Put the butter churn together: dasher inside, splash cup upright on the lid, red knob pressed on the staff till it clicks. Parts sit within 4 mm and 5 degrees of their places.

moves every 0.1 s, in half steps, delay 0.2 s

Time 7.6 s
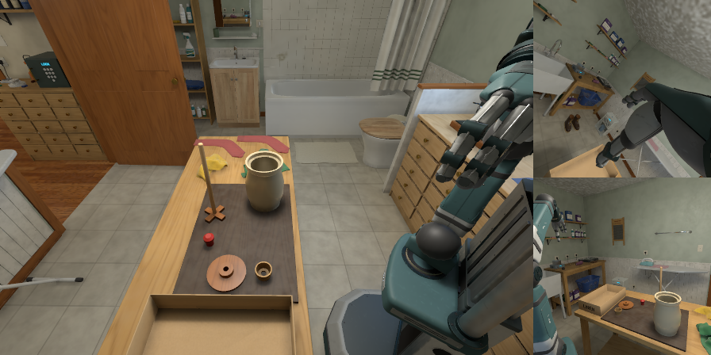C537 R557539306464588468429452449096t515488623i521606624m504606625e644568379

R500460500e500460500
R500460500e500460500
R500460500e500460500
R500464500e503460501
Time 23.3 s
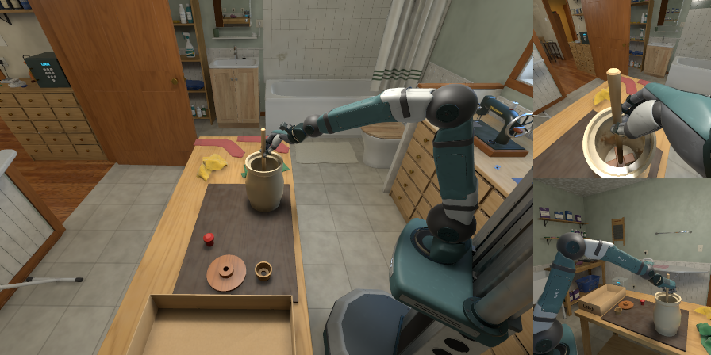C537 R498628455437576484478503598013t514535625i522564626m504562626e606555388

Rt501477499i499518499m500521499
Rt501482499i499512499m500515500
Ri500503499m500506500
Ri500499500m500499500
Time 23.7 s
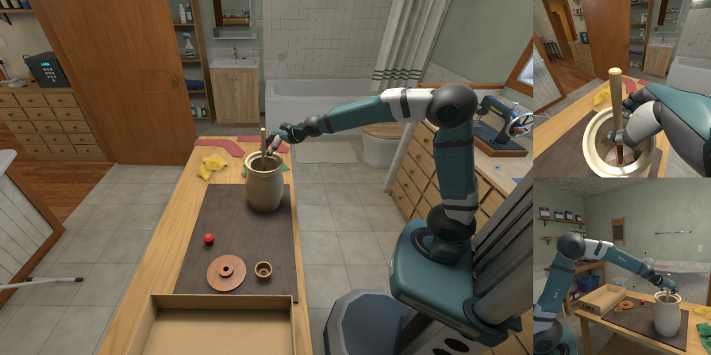C537 R498628455437576484478503598046t515518625i521580626m504579625e606555388

Rm500498500
hold
R503500501i500499500
R509498503t500501500
R518492505500502500500
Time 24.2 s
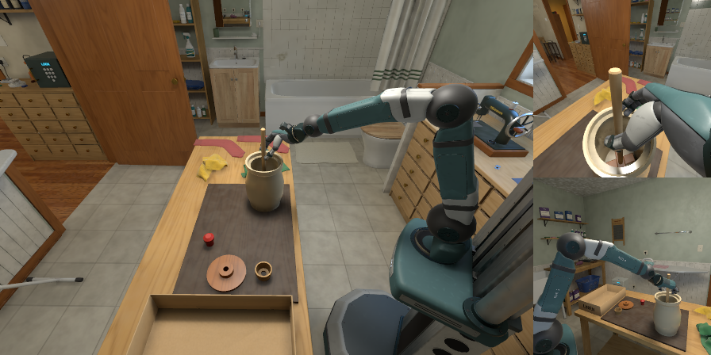C537 R498628455437576484478503598053t515513624i521581625m504581625e606555388

R530474506500504500500
R540454507500506500500
R538436506
R526428507500504500500
